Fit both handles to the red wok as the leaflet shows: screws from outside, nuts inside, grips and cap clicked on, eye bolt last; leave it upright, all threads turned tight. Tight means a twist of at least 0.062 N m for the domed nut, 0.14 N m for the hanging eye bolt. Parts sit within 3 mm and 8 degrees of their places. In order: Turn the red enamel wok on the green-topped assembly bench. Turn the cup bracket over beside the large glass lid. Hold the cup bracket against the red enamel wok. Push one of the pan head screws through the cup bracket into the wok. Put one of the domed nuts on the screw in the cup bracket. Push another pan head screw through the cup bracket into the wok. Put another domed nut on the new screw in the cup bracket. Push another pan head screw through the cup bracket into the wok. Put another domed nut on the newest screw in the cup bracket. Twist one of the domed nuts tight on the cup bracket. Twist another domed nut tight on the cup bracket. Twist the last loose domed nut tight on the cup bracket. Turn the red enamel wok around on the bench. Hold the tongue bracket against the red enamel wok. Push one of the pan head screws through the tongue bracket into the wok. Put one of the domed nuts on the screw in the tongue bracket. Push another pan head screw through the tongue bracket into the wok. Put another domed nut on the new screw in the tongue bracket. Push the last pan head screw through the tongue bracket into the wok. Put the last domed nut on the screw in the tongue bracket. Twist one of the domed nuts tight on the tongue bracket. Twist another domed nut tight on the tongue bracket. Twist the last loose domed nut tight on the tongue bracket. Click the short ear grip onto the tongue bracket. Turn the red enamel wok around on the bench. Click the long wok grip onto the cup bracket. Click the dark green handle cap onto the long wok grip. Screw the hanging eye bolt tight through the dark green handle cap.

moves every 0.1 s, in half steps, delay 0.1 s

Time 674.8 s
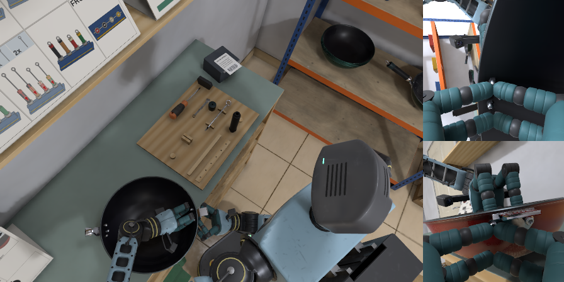C561 R505755312405469492486516598000t519493609i519508609m481506611r481493612e627742307 L504751317582542539461591483000t519507609i519493609m481494608r481505608e465685233

L513484493619554520500e485510531
L513484491613556521500t500492494i500512492m500510493r500490492
L511490493583544517500
Lt500491492i500513491m500511491r500489491
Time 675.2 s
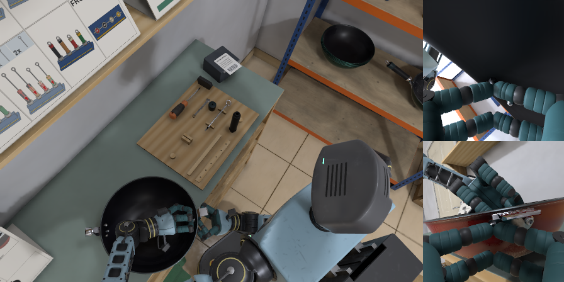C561 R505755312405469492487516598000t519492609i519508609m481506611r481493612e627742307 L506747316590525535458569559000t519507610i519493609m481495608r481505608e463686236

hold
Li500513490r500488490
Lt500490491i500514489m500512490r500487489
hold
